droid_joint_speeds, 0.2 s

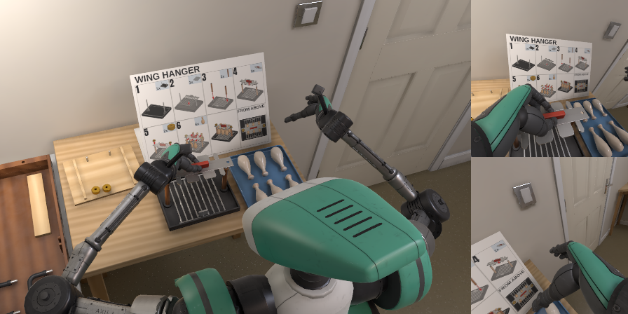R joints 48 55 -25 121 28 -84 112, 595 -272 209, 65 40 -65, 51 -86 -1, 96, tips 15 -12 123, 21 106 124, 4 106 125, -13 107 122, -28 104 102. L joints 75 62 -62 121 68 -47 77, 519 72 165, 2 -70 -71, -100 -2 -1, 2, tips 15 -34 124, 16 -57 125, 7 -45 63, -10 -43 56, -22 -41 51. Torso joints 228. Base. Camera -262 342 1166, 59 -29 -76, -36 -93 8

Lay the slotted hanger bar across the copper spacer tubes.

[0.00, 0.00, 0.00, 0.00, 0.00, 0.00, 0.00, 0.00, 0.000, 0.000, 0.000, 0.000, 0.000, 0.000, 0.000, 0.000, 0.000, 0.000, 0.000, 0.000, 0.000, 0.000, 0.000, -0.15, 0.04, -0.02, 0.06, -0.30, 0.12, 0.29, 1.00, 0.000, 0.000, 0.000, 0.000, 0.000, 0.000, 0.000, 0.000, 0.000, 0.000, 0.000, 0.000, 0.000, 0.000, 0.000, 0.000, 0.000, 0.000, 0.00]
